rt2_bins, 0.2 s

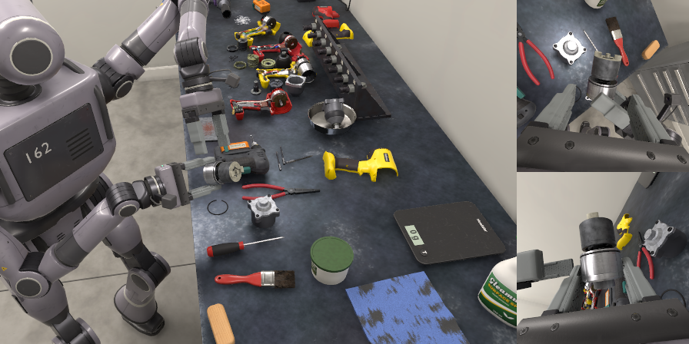R 441 185 150, 44 89 -7, 46 -29 -84, 54. L 429 210 214, 47 -30 -83, 1 -94 35, 75. Camera 990 -399 876, -43 60 -67, 82 58 0

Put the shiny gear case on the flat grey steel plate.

0 128 128 128 128 128 128 147 129 127 126 128 129 128 51
